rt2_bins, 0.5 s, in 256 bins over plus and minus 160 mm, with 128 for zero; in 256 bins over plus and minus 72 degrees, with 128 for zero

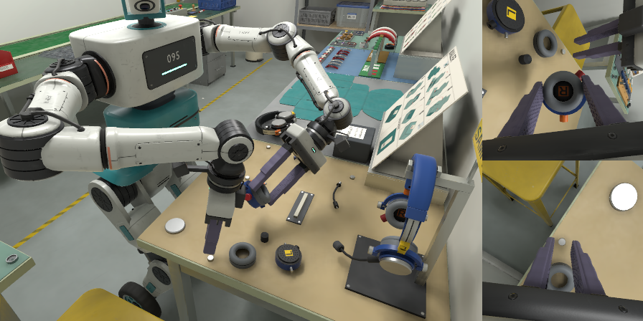R 440 -269 59, -18 -11 -98, -51 86 0, 27. L 486 -115 107, -38 -72 -58, -36 -46 81, 61. Base. Camera 746 -636 592, -43 71 -56, 86 52 -1

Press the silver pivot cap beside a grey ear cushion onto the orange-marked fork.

0 123 125 94 129 127 128 201 128 128 128 128 128 128 167 128 128 128
